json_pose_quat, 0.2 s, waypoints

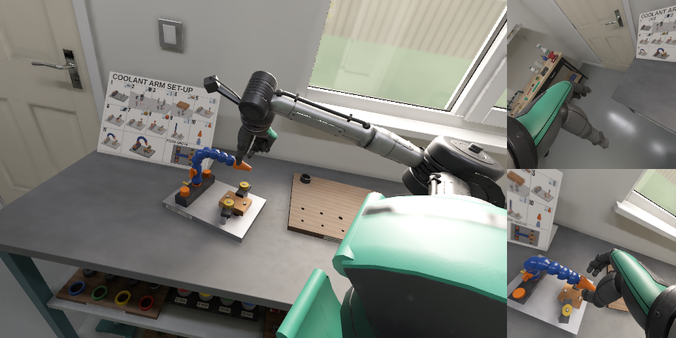R 431 -492 199, 19 4 -98, 24 -97 1, 35, tips 14 21 124, 23 71 125, 6 71 125, -10 42 61, -22 40 56. L 555 -38 489, 0 0 -100, -100 0 0, 96, tips 15 12 123, 21 -106 124, 4 -106 125, -13 -107 122, -28 -104 102. Base. Head -53 26. Camera 136 -74 487, 45 -72 -53, -79 -60 14
{"right": {"position": [0.431, -0.492, 0.199], "rotation": [0.007, -0.988, -0.119, -0.099], "gripper": 0.035, "thumb": [0.014, 0.021, 0.124], "index": [0.023, 0.071, 0.125], "middle": [0.006, 0.071, 0.125], "ring": [-0.010, 0.042, 0.061], "little": [-0.022, 0.040, 0.056]}, "left": {"position": [0.555, -0.038, 0.489], "rotation": [0.001, 0.707, -0.707, 0.000], "gripper": 0.096, "thumb": [0.015, 0.012, 0.123], "index": [0.021, -0.106, 0.124], "middle": [0.004, -0.106, 0.125], "ring": [-0.013, -0.107, 0.122], "little": [-0.028, -0.104, 0.102]}, "base": [0.000, 0.000, 0.000], "head": [-0.932, 0.460]}

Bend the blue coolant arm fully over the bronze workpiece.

{"right": {"position": [0.429, -0.492, 0.207], "rotation": [0.007, -0.988, -0.119, -0.098], "thumb": [0.015, 0.021, 0.124], "index": [0.023, 0.072, 0.125], "middle": [0.007, 0.072, 0.125], "ring": [-0.010, 0.040, 0.065], "little": [-0.022, 0.040, 0.059]}, "left": {"position": [0.555, -0.038, 0.488]}}
